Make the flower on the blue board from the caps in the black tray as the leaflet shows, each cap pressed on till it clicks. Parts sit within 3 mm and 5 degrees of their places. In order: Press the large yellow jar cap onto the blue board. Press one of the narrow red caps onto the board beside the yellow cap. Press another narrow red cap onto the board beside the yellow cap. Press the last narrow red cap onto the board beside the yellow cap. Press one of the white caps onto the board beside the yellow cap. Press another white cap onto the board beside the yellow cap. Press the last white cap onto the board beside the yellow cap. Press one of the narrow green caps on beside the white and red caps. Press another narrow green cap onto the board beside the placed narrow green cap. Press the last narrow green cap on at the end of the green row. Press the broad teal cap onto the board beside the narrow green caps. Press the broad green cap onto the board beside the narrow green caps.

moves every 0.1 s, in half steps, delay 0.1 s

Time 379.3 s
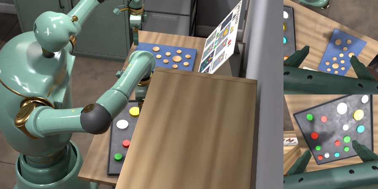C544 R490782524499600500507500600110e456727460 L483780635501600500506500600110e437753683

hold
R497496500 L497496500
R497488500e496490502 L497488500e496486499
R497478500e493480502 L497478500e493474499
R497468500e490470504 L497468500e491464497
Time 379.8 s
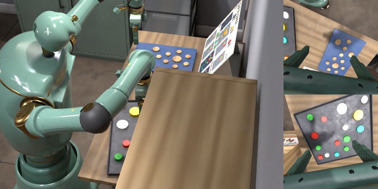C544 R490780524499600500507500600110e455726460 L483779636501600500506500600110e436751683

R497460500e489464506 L497462500e491458497
R497456500e486460506 L497456500500500497500e490452496
R499454499500500497500e486458506 L499454499e493452496
R497452500e486458506 L499452499e494452494
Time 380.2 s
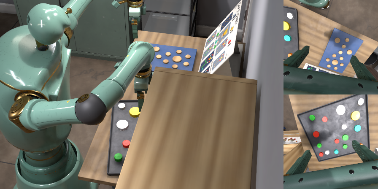C544 R489771524500600500507500600110e453718462 L482770636501600500506500600110e434742683

R499458501e489460506 L499458499e493456496
R500462500e490460507 L499460501e493456496
R500460500e490458507 L499458501e493452496
R499454499e487456507 L499454499e494450494
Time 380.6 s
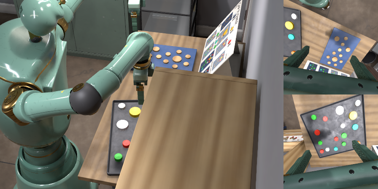C544 R489761524500600500507500600110e450709463 L482760636501600500506500600110e433732682

R499460499e489460506 L499460499e494456494
R500462500e490462507 L500462500e494458497
R500462500e492462506 L500462500e496458496
R497458500e492460506 L499458499e496454496
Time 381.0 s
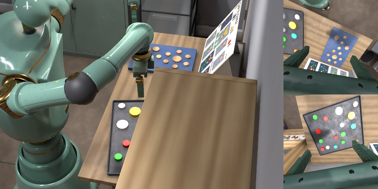C544 R489752524500600500507500600110e447699465 L483751636501600500506500600110e431721681

R497456500e490458507 L497456500e493452496
R500462500500500500500e493462507 L499462501e494458497
R500464500e493462507 L500464500e496458496
R500460500e492460506 L500460500e496456496
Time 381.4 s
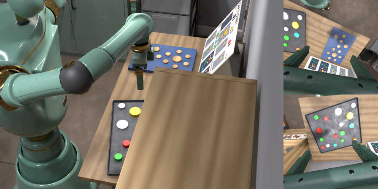C544 R489743524500600500507500600110e446691466 L482742636501600500506500600110e430711680

R499460499e492462506 L500460500e496456496
R499464499e494464506 L499464499500500500500e497460497
R500462500e494462506 L500460500e497458497
R501456501e493458507 L500456500e496454496
